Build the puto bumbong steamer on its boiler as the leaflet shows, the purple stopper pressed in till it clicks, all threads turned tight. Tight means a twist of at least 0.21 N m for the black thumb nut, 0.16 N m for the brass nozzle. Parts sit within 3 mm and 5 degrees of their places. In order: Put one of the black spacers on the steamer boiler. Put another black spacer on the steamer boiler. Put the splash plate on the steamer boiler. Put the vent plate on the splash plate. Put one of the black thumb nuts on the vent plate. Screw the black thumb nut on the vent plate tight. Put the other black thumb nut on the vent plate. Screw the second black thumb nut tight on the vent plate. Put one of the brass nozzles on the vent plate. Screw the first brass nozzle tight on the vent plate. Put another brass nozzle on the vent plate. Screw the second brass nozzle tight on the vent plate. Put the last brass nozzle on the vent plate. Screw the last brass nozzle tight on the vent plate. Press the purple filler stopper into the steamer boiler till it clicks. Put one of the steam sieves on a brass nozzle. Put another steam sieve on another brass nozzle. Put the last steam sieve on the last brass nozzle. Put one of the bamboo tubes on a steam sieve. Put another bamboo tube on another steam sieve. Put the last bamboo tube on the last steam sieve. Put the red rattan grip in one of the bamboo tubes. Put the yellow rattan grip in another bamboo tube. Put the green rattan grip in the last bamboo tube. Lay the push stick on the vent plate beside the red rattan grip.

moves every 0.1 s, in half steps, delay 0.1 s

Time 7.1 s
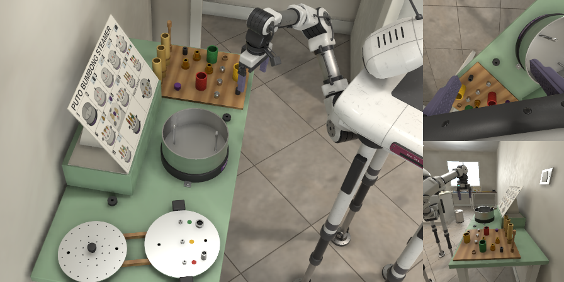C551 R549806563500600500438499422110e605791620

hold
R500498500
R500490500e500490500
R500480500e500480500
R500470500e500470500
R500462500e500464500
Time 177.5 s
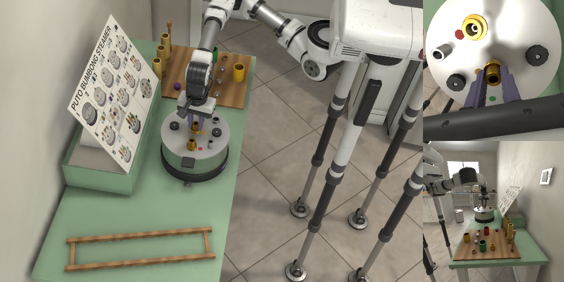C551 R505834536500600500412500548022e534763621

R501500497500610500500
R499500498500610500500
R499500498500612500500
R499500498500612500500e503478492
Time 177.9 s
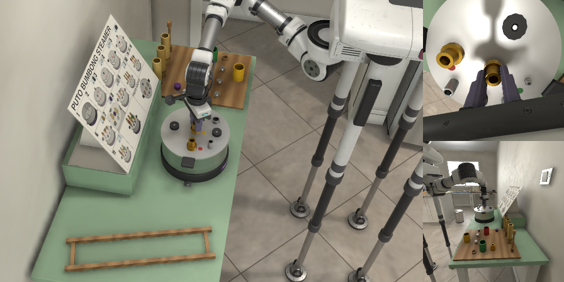C551 R505834536500600500475500597022e535758620

R499500498500610500500e498508501
R499500498500610500500e496512502
R500500500500610500500
R500500500500610500500e502488495
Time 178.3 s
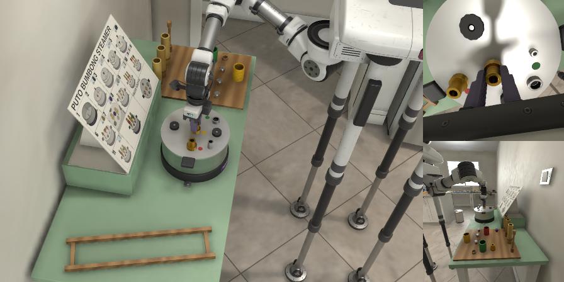C551 R505834536500600500553500585022e535757620

R500500500500610500500e498510501
R500500500500608500500
R500500500500602500519e500490496
R500500500500564500500
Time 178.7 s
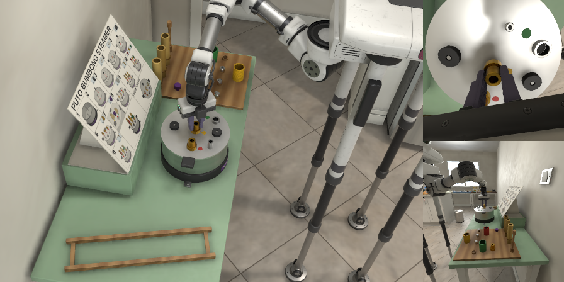C551 R505834536499600500598501520022e535756620

R500500500500524500500
hold
hold
hold
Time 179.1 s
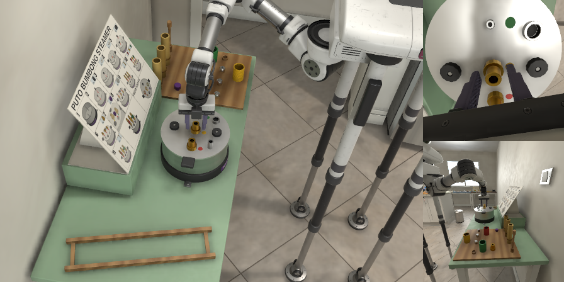C551 R505834536499600500600501500041e535756620

R500500500500492500500
R500500500500454500500
R500500500500414500500
R500500500500396500500
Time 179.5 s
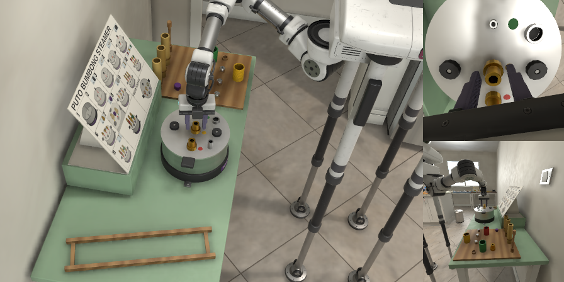C551 R505834536499600500597501523041e535758620

R500500500500394500500
R500502500500392500500
R500502500500392500500e495528504
R500502500500392500500
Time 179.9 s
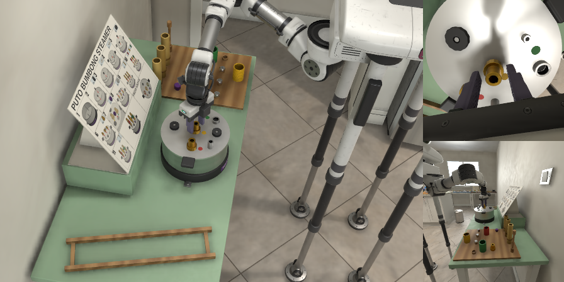C551 R505835536500600500551500586041e534763621

R500504500500392500500
R500504500501392502500
R500502500500392500500
R500502500500392500500
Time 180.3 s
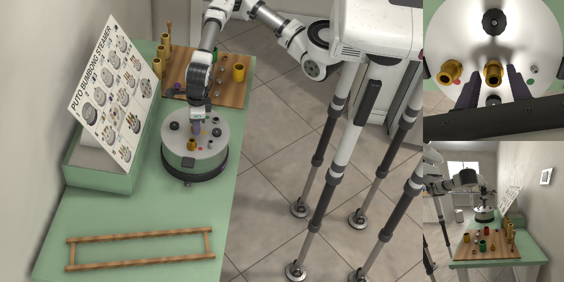C551 R505835536499600500473500596041e533768622

R500504500500392500500
R502504499500392500500
R500502500500392500500e497524504
R500502500500392500500
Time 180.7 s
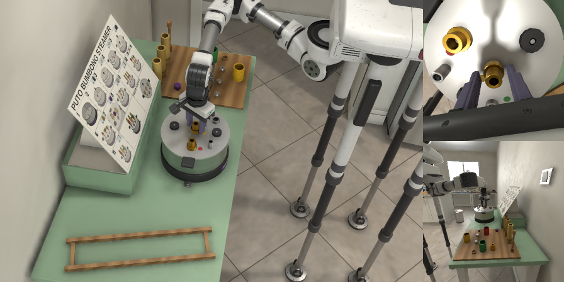C551 R505836536500600500412500548041e532772622

R500504500500392500500
R500504500500392500500
R499502498500392500500
R499502498500392500500
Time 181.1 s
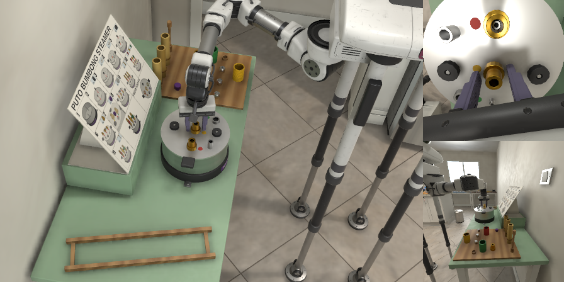C551 R505837536500600500405500469041e532775623

R500502500500392500500
R501502502500392500500
R500504500500392500500
R500504500500392500500e498520501
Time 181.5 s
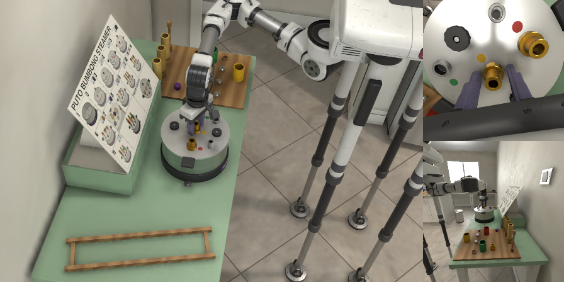C551 R505837536500600500456500410041e532777623

R500502500500392500500
R500502500500394500500
R500504500502394499500
R500502500500392500500
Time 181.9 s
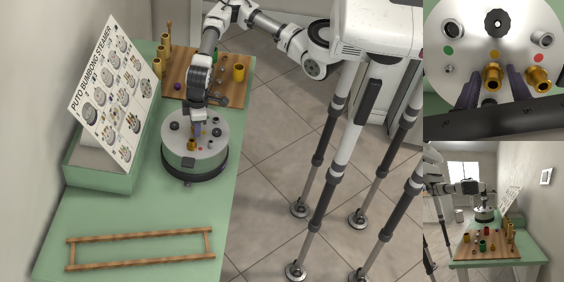C551 R505838536500600500534500406041e532780623

R500500500500398500460
R500500500501436502500
hold
hold
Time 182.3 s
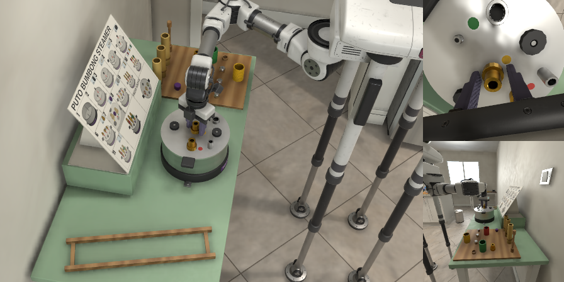C551 R505838536499600500580501440040e532780623

R500500500499500498500
hold
hold
hold
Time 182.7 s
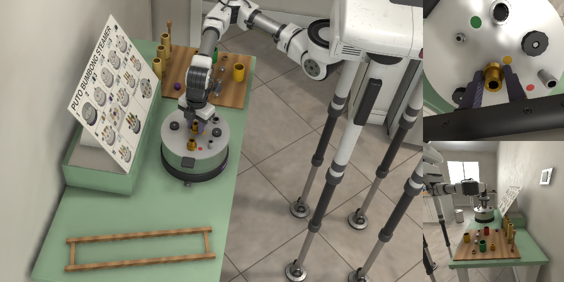C551 R505838536500600500580500441032e532780623

R502500499500544500500
R502500499500590500500e500502500
R502500499500608500500
R502500499500608500500
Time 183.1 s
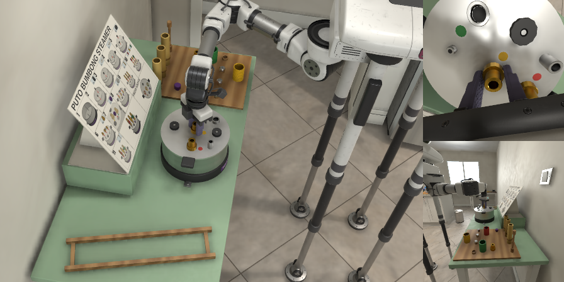C551 R505838536500600500540500408032e532780623

R502500499498608501500
R502500499500608500500
R502500499500610500500
R502500499498610501500
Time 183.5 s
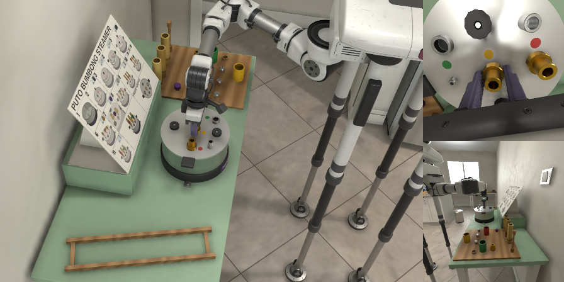C551 R505838536499600500462500408032e532778623

R502500499498608501500
R501500497498608501500e501498502
R501500497498610501500
R501498497498610501500
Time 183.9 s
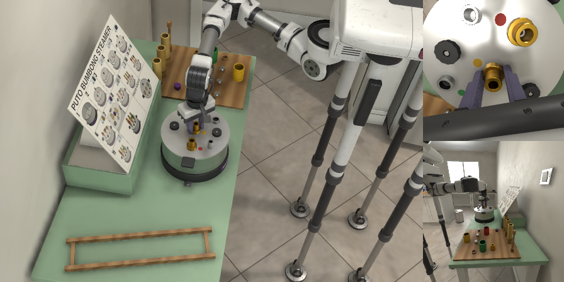C551 R505838536500600500407500463032e532776623

R501498497498608501500
R501498497498608501500
R501498497498608501500
R501498497500610500500
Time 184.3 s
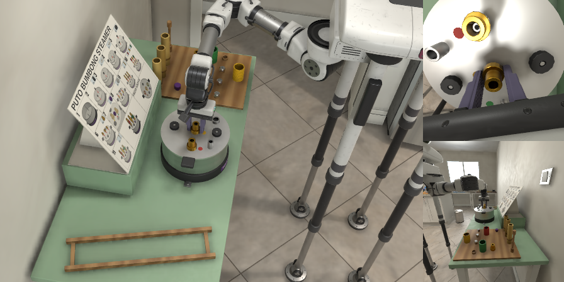C551 R505838536500600500409500541032e532774623

R501498497500610500500
R499498498500608500500
R499498498501608502500
R499498498501610502500e500488496
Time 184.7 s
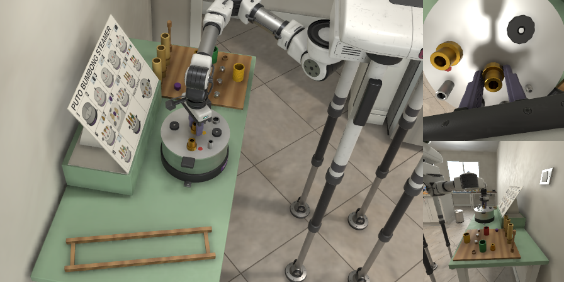C551 R505838536500600500467500594032e532770622

R499498498500610500500
R499498498500608500500
R499498498500608500500
R500498500500608500500
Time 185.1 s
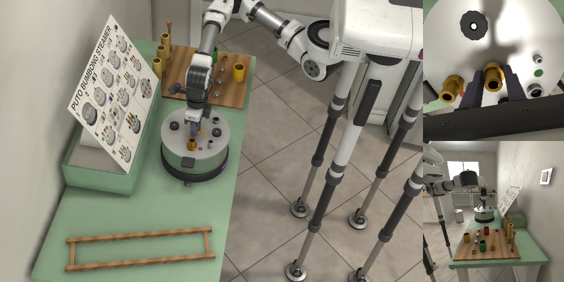C551 R505838536500600500545500589032e533767622

R500498500500608500500e503482496
R500498500500608500500
R500498500500608500500
R500498500500602500510e502482495
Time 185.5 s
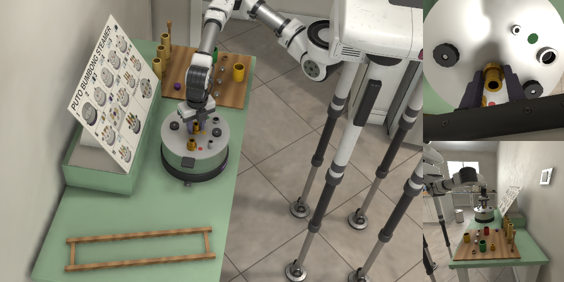C551 R505838536500600500596500529032e533763621

R500498500500564500500
hold
R500498500500504500500
R500498500500494500500
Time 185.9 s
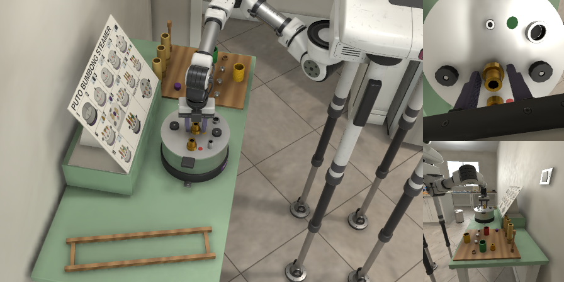C551 R505838536500600500600500501042e534762621

R500500500500456500500
R500500500500414500500
R500500500500396500500
R500500500500394500500e496526506
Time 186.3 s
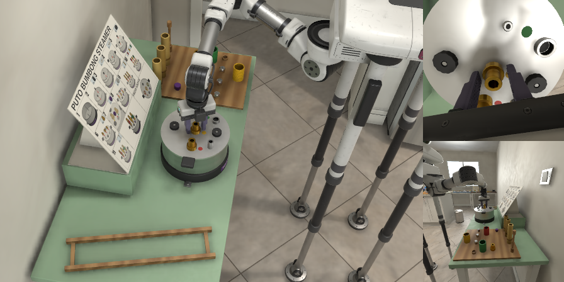C551 R505838536500600499586500550042e533764621

R500502500501394502500
R500502500501392502500
R500500500500392500500
R500498500500394500500
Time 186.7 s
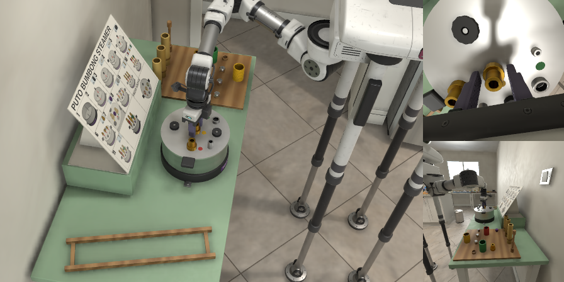C551 R505838536500600500524500597042e533769622

R500500500500394500500
R500500500500392500500
R500500500500392500500e498518501
R500500500500394500500
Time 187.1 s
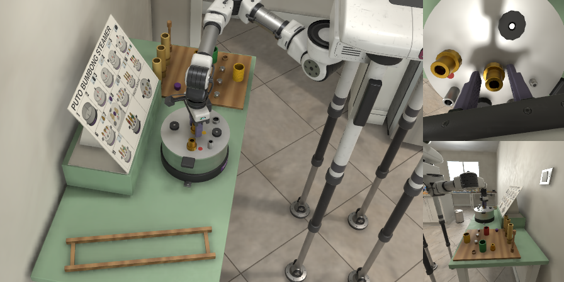C551 R505838536500600500447500585042e532772622

R500500500500394500500
R500500500500394500500
R500500500500392500500
R500500500500392500500
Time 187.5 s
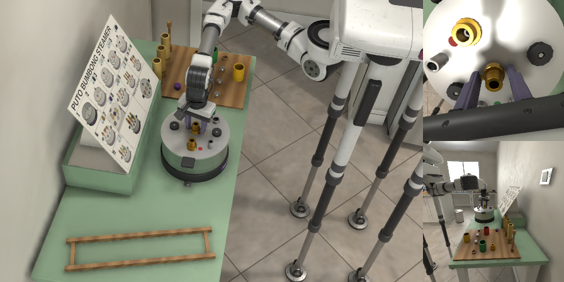C551 R505838536500600500402500522042e532774622

R500500500500394500500
R500500500500394500500
R500500500500394500500e499518503
R500500500500392500500
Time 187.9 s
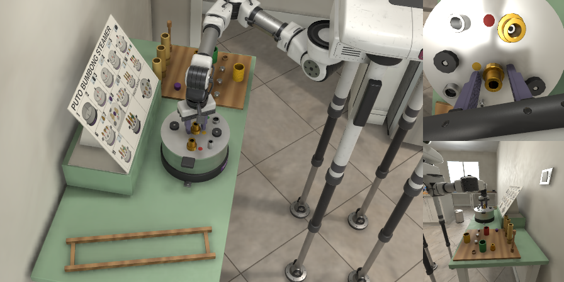C551 R505838536500600500416500446042e532777623

R500500500500392500500
R500500500500394500500
R500500500500394500500
R500500500500392500500
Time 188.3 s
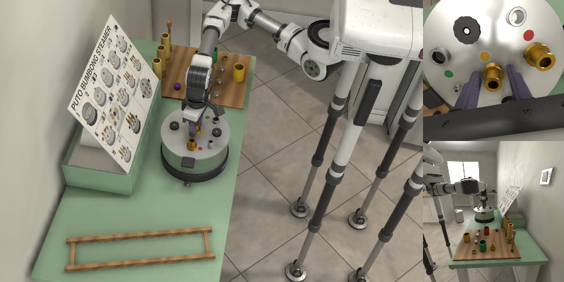C551 R505838536500600500480500402042e532779623

R500500500500392500500
R500500500500394500500
R500500500500394500500
R500502500500400500460e498510496
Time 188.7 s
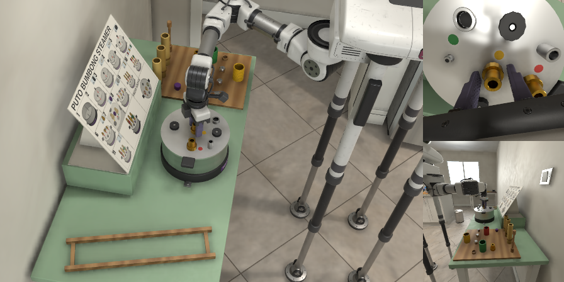C551 R505838536500600500557500418042e532780623

R500502500500438500460
R500502500500478500460
hold
hold
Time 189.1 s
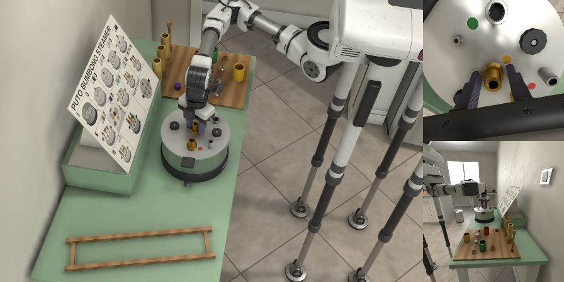C551 R505838536500600500577500436031e532781623

R502500499500500500490
R502500499500500500490
R502500499500500500490
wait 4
R502500499500544500500
R502500499500588500500
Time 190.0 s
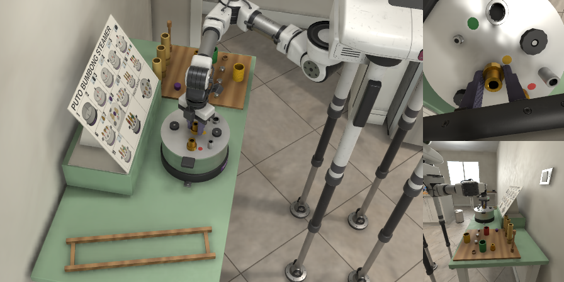C551 R505838536500600500569500428031e532781623

R502500499500606500500e498496496
R502500499500608500500
R502500499500608500500
R499500498500608500500
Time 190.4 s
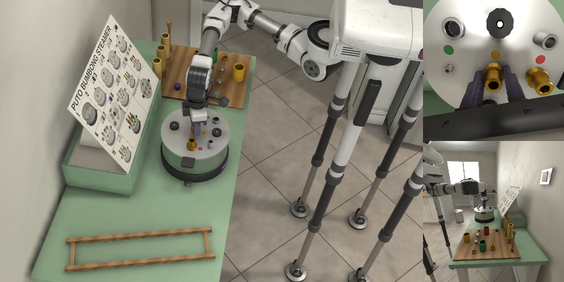C551 R505838536500600500497500400030e532779623

R499500498500608500500
R499500498500608500500e499496498
R499500498500608500500
R500500500500608500500
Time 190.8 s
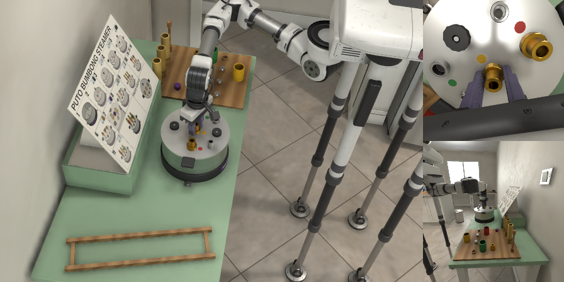C551 R505838536500600500426500433030e532778623

R500500500500608500500
R500500500500606500500
R500500500500606500500e500494500
R502500499500608500500
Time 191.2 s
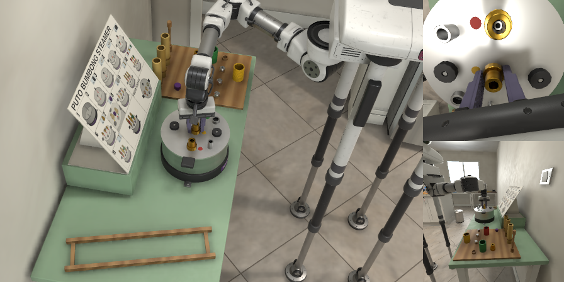C551 R505838536500600500400500506030e532775623

R502500499500608500500
R502500499500606500500
R502498499500606500500
R502498499500608500500e501490497
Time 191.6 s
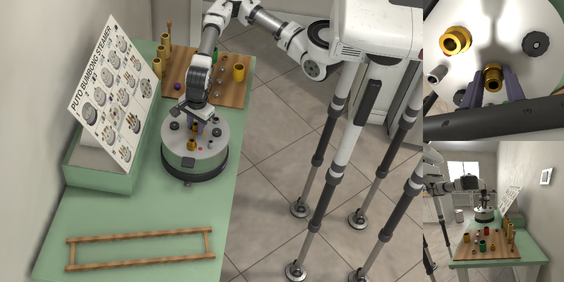C551 R505838536500600500434500575030e532773622

R502498499501608502500
R502498499500606500500
R502498499500606500500
R502498499500608500500e501486497
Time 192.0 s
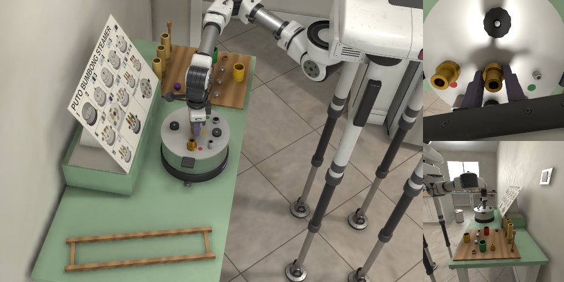C551 R505838536500600500508500600030e533770622

R502498499500608500500
R502498499500606500500
R502498499500606500500e500486496
R502498499500608500500
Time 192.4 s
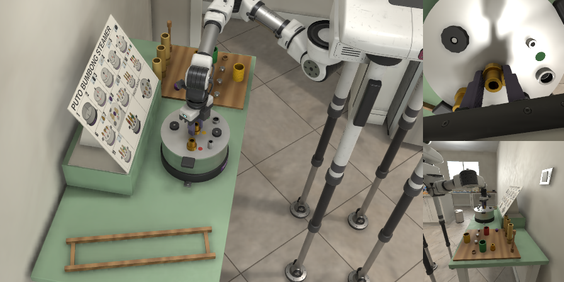C551 R505838536500600500577500564030e533767622

R502498499500608500500
R502498499500600500511
R502498499500562500500
R502498499500522500500
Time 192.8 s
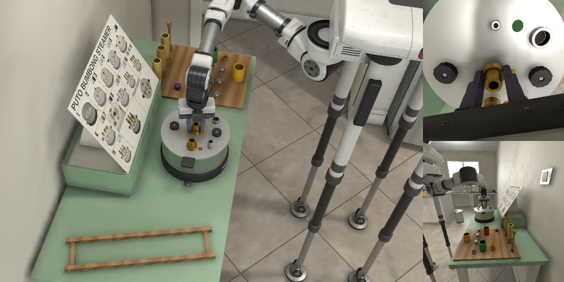C551 R505838536500600500600500502036e533763621

R500498500500504500500
R498500501500494500500
R498500501500456500500
R500500500500414500500e497520504
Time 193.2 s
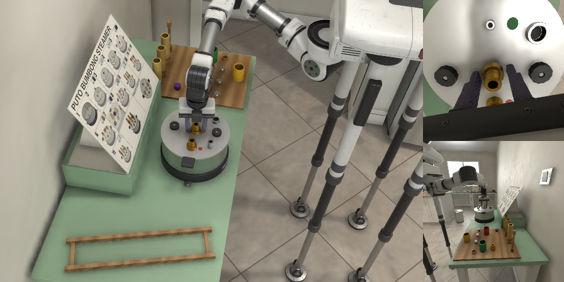C551 R505838536500600500599500514041e533764621

R500500500500396500500
R500500500500392500500
R500500500500392500500
R500500500500392500500
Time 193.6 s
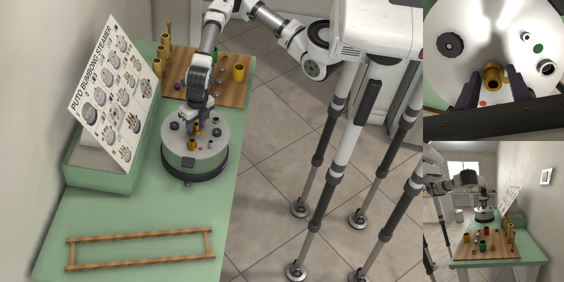C551 R505838536500600500560500580041e533768622

R499500498500392500500
R500500500500392500500e498518501
R500500500500392500500
R500500500500394500500
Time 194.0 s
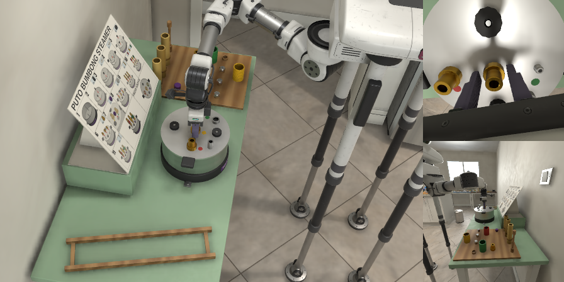C551 R505838536500600500484500599041e532771622

R500500500500394500500
R500500500500392500500
R500500500500392500500
R500500500500392500500
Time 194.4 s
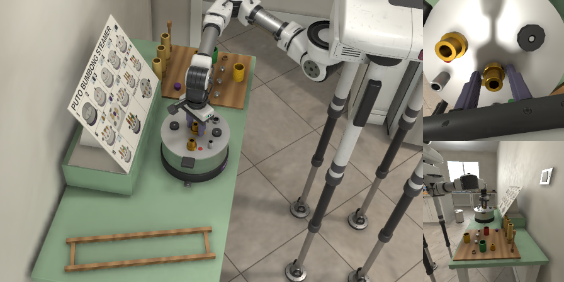C551 R505838536500600500418500557041e532774622

R500500500500392500500
R500500500500392500500
R500500500500392500500
R500500500500394500500e499518503
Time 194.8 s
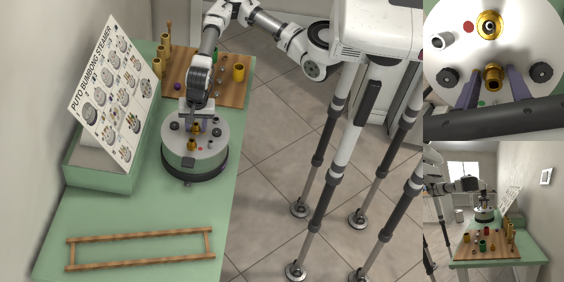C551 R505838536500600500402500480041e532776622

R500500500500394500500
R500500500500400500460
R500502500500436500500
hold
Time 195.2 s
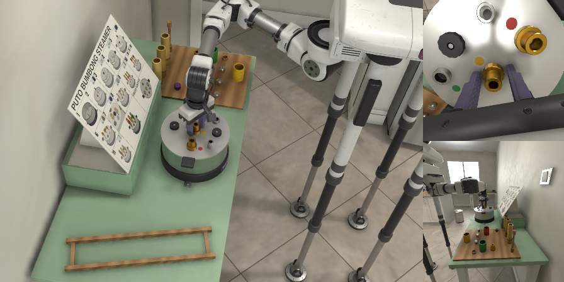C551 R505838536499600500435500424041e532778623

R500502500
R500502500500500500500
hold
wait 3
R500502500500546500500
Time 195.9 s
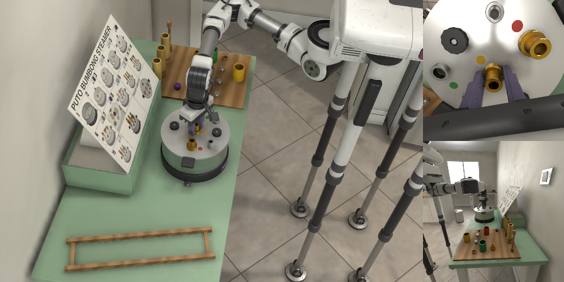C551 R505838536499600500436500423030e532778623

R500502500500590500500
R500502500500608500500
R500502500500608500500
R500502500500608500500
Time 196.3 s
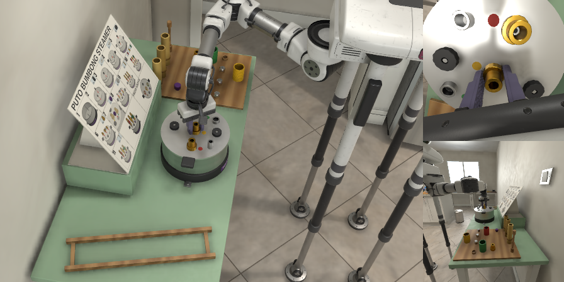C551 R505838536500600500403500475030e532776622

R500502500500608500500e500498500
R500500500500608500500
R500500500500608500500
R502500499500608500500
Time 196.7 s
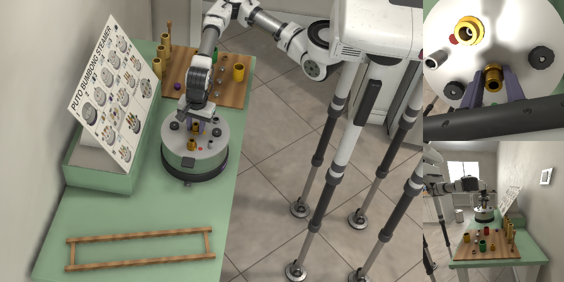C551 R505839536500600500415500553030e532774622

R502500499500610500500
R502500499500610500500
R502500499500602500500
R502500499501568502500
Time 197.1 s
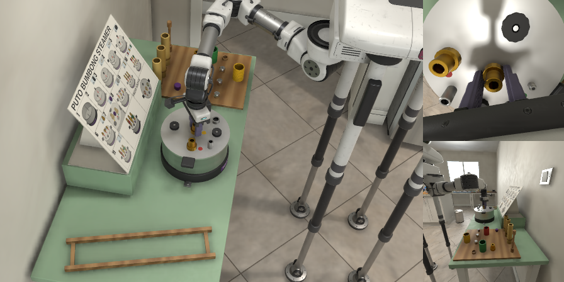C551 R505839536500600500477500597032e532771622

R502500499500528500500
hold
R499500498
R499500498500502500510
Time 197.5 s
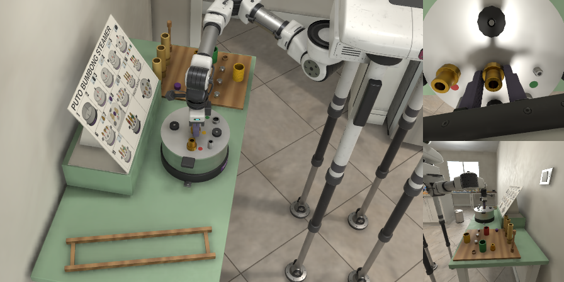C551 R505839536500600500497500600032e532771622

hold
hold
hold
hold
